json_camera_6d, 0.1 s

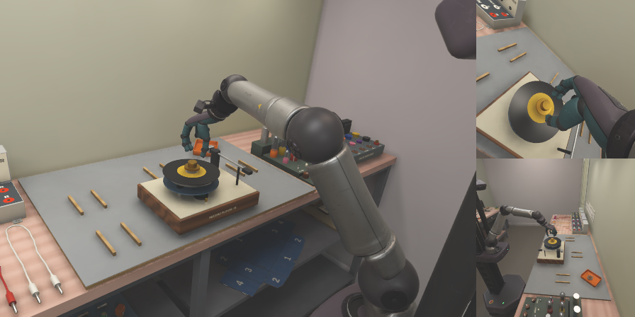R -125 -26 1055, -11 91 41, -77 -34 54, 42, tips 15 18 124, 23 75 125, 7 75 125, -10 40 65, -22 39 59. Base. Camera 637, 11 -91 -41
{"arm": {"position": [-0.125, -0.026, 1.055], "rotation": [-0.629, 0.257, -0.734, -0.770, -0.337, 0.542], "gripper": 0.042, "thumb": [0.015, 0.018, 0.124], "index": [0.023, 0.075, 0.125], "middle": [0.007, 0.075, 0.125], "ring": [-0.010, 0.040, 0.065], "little": [-0.022, 0.039, 0.059]}, "base": [0.000, 0.000, 0.000]}

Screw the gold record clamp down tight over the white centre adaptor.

{"arm": {"position": [-0.088, -0.053, 1.020], "rotation": [-0.700, 0.225, -0.678, -0.706, -0.359, 0.610], "gripper": 0.042, "thumb": [0.015, 0.018, 0.124], "index": [0.023, 0.075, 0.125], "middle": [0.007, 0.075, 0.125], "ring": [-0.010, 0.040, 0.066], "little": [-0.021, 0.039, 0.060]}, "base": [0.000, 0.000, 0.000]}
